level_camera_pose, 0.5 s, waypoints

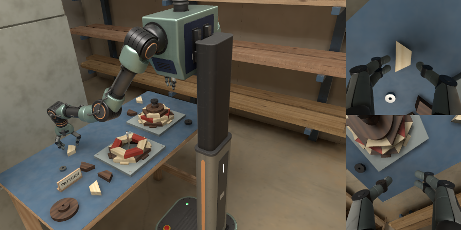R -49 701 1595, -1 100 0, -40 0 92, 48, tips 0 -33 146, 12 32 147, -12 32 147. L -598 828 1170, -4 98 17, 97 0 25, 54, tips 0 36 145, 12 -35 146, -12 -35 147. Base. Camera 883, -3 50 87, 100 6 0
R488675649499600500460500592048t500500500i500500500m500500500 L350707542496598517597500525054t500500500i500500500m500500500 B500500500

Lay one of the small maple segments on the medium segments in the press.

Rt500501500 L350716542495599517597500524045t500495500i500504500m500505500
